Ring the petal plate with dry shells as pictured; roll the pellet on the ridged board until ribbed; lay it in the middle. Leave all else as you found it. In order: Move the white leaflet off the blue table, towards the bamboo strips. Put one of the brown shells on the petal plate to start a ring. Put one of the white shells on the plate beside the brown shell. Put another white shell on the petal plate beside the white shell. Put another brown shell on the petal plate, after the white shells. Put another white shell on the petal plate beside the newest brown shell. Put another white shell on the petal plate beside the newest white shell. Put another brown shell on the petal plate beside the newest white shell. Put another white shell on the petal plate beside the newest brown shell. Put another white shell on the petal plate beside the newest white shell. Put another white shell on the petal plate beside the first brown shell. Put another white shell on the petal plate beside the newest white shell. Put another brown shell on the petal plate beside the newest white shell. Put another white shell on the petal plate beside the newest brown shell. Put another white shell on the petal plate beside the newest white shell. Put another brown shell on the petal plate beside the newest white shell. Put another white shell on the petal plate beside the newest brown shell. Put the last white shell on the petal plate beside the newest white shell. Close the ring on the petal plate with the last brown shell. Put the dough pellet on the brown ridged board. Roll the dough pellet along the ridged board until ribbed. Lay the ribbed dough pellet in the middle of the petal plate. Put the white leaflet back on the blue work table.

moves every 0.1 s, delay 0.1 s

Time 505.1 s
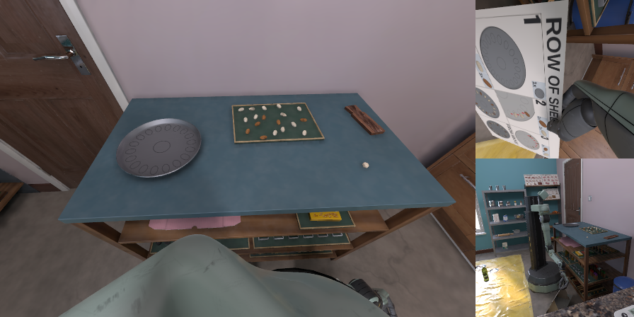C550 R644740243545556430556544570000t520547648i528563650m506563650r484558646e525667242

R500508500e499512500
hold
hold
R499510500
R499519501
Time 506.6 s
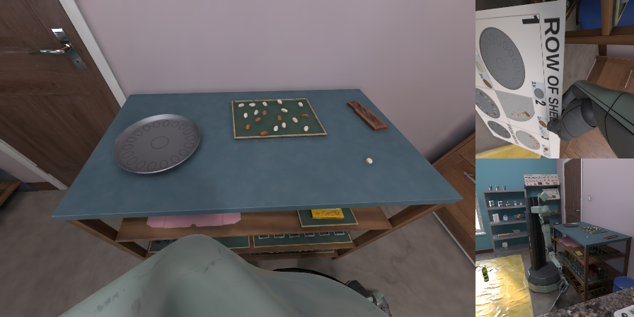C550 R644750243545556430555544571000t520547648i528563650m506563650r484558646e529667243

R500505500
R501505501
R500505501t500533484i497472485m500491495
R500505500
R500505500
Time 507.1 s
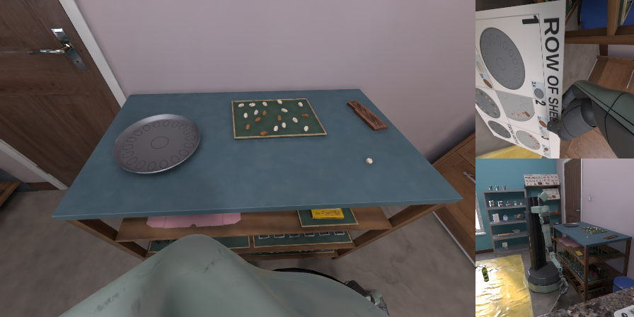C550 R644753243545556430555544571000t520547648i528563650m506563650r484558646e530666243

R500505500
R499505500
R499505500
R500505500
R500505500
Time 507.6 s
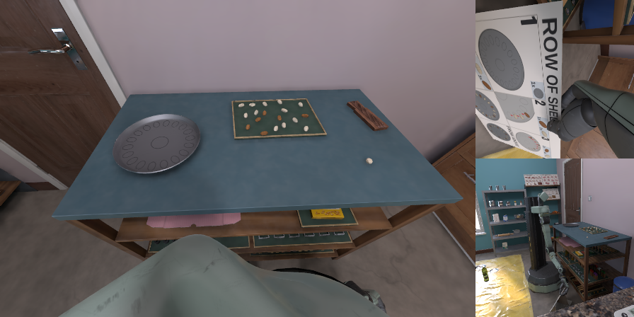C550 R644756243545556430555545571000t520547648i528562650m506563650r484558646e532666244

R500506500
R500506500
R499499500
hold
hold
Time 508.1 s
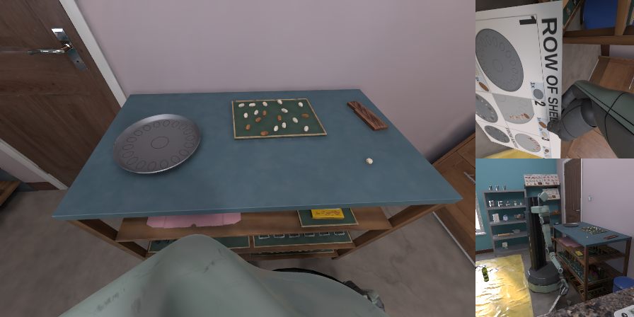C550 R644757243545556430555545571000t520547648i528562650m506563650r484558646e532666244

hold
hold
hold
R501500500t501523491i498481491m500494497
Rt500505498i499496498m500499499
Rt500499500i500501500m500501500
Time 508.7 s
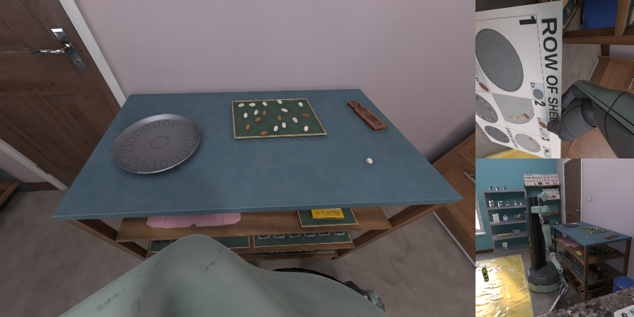C550 R645757243545556430555545571000t520546648i527563650m505564650r484558646e533666244

Rr500501500
Rt500499500i501500500m500501500r500502500
Ri500500499
Rt500497500i500503500m500504500r500504500
Rt500493500i500510499m500508500r500509500
Rt500489500i499514499m500511500r500516501
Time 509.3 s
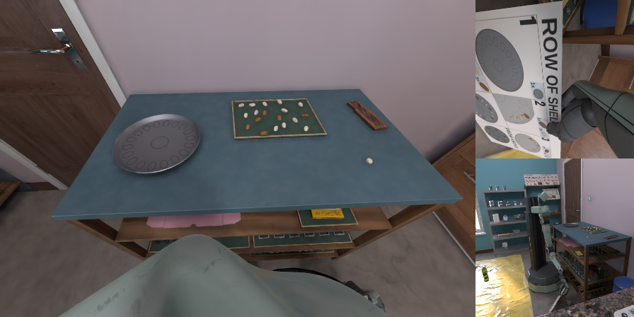C550 R645757243545556430555545571004t520543648i528566650m506567650r484561645e533666244

Rt500490500i499512500m500510500r500511500
Rt500495500r500510500
Rr500506499
R499498501t500499500i500501500m500502500r500506500
R496494506t500496500i500504500m500505500r500507500
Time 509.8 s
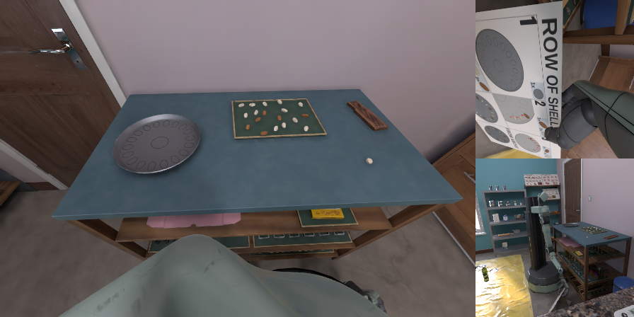C550 R644757243545556430555545571026t520533648i527579650m506578650r484578645e532666244

R492489512t500493500i500508500m500508500r500509500
R488484518i500507500r500507500
R485479522
R485475525
R486473522
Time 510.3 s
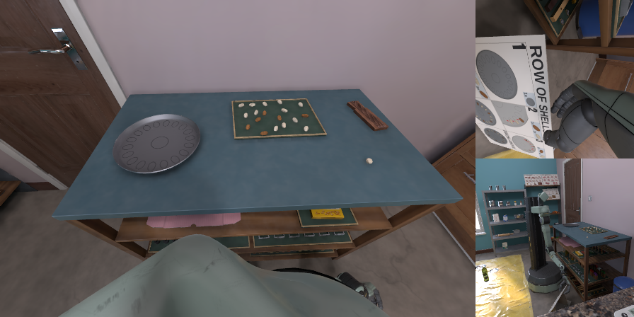C550 R638746254545556430555544571041t520526648i527587650m505587650r484587645e523668244

R491471515
R496471508
R498477503
R500485500
R500493499
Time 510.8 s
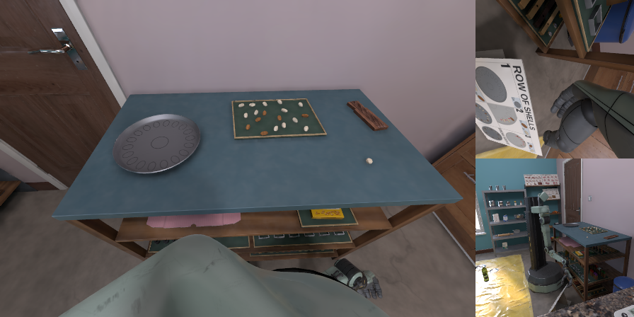C550 R635734258545556430555544571041t520526648i527587650m505587650r484587645e518668242

hold
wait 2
Rt500499500
Rt500494502i499508502m500493496r500497499
Rt500481502i497521502m501475480r501480489
Rt500470501i494528501m501469460r502465468
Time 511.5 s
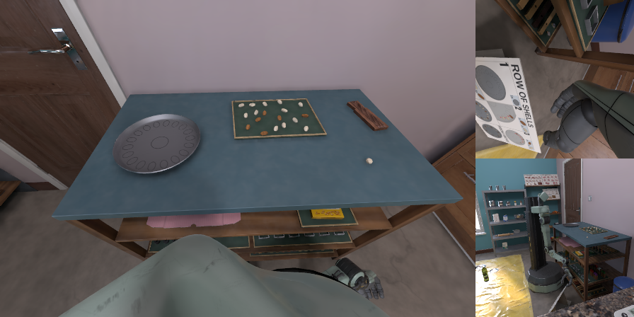C550 R635733258545556430555545571045t519523649i527591651m506583648r484586645e518668242

Rt501471499i494526498m502476451r502466446
Rt500478497i495518496m501489465r502482447
Rm501497480r501496468
Ri499505498m501499491r500499490
Rr500500497
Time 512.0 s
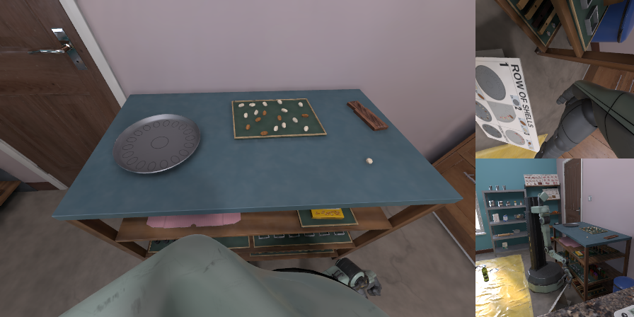C550 R635733258545556430555545571081t520488648i519624649m508552593r486549582e518668242

hold
R500498500
R500494500e500494500
R500490500i500504499e500488500
R500486500e500485500
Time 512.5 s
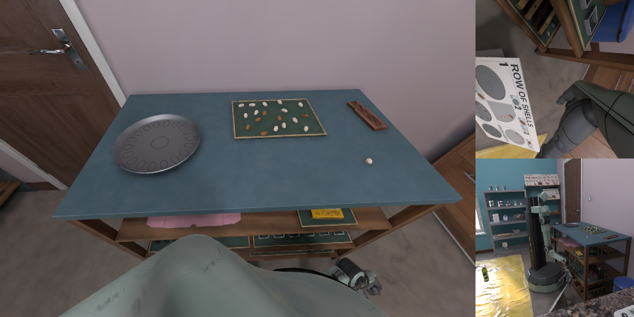C550 R635732258545556430555545571080t519487648i519621650m508552590r486549580e518667242

R500483500e500483500
R500480500e500481500
R500477500e499480500
R500475500e499480500
R500477500e499480500
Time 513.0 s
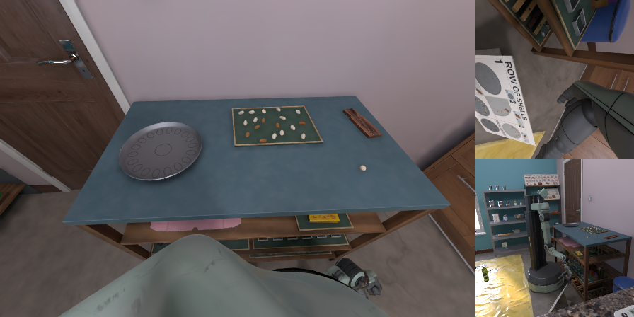C550 R635731258545556430555545571082t519487648i519625648m508552590r486549580e518667242

R500480500e500480500
R500481500e500480500
R501480500e500480500
R501480500e500480500
R500481500e500480500
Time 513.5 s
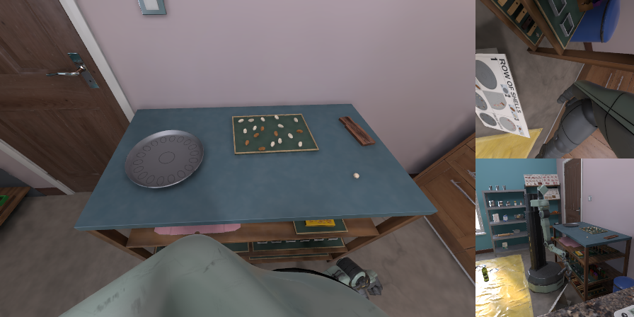C550 R635731258545556430555545571082t519487648i519625648m508552590r486549580e518667242

R500480500e499480500
R500480500e499480500
R500481500e500480500
R500480500e499480500
R500480500e499480500
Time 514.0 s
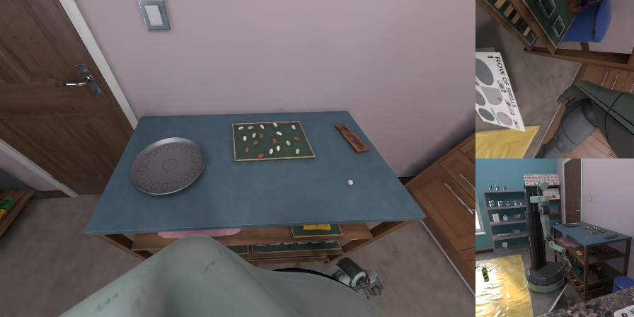C550 R635731258545556430555545571082t519487648i519625648m508552590r486549580e518667242

R500481500e499480500
R500481500e500480500
R500479500e499480500
R500480500e499480500
R500481500e500480500
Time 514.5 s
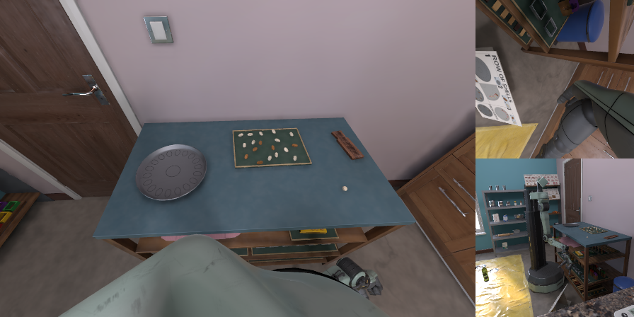C550 R635731258545556430555545571082t519487648i519625648m508552590r486549580e518667242

R500480500e500480500
R500480500e500480500
R500480500e499480500
R500480500e499480500
R500480500e499480500
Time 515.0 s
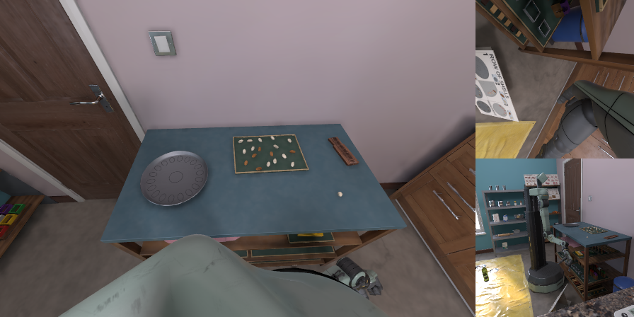C550 R635731258545556430555545571082t519487648i519625648m508552590r486549580e518667242

R500480500e500480500
R500481500e500480500
R500481500e500480500
R500480500e500480500
R500480500e500480500
